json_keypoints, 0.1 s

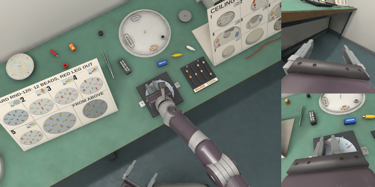R 631 170 832, 71 33 -62, 43 -90 1, 22. L 289 205 738, 82 -51 -26, -53 -85 2, 94. Base. Camera 238 216 2218, 25 0 -97, -2 -100 0
{"right": {"points": [545.4, 130.0, 906.7, 621.8, 188.8, 832.3, 639.8, 150.6, 832.5]}, "left": {"points": [191.0, 266.3, 769.7, 259.2, 156.6, 739.0, 319.1, 253.5, 737.0]}, "base": [0.0, 0.0, 0.000]}

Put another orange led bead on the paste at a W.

{"right": {"points": [546.2, 128.8, 911.4, 622.7, 187.7, 837.1, 640.7, 149.5, 837.3]}, "base": [-0.1, 0.0, 0.000]}
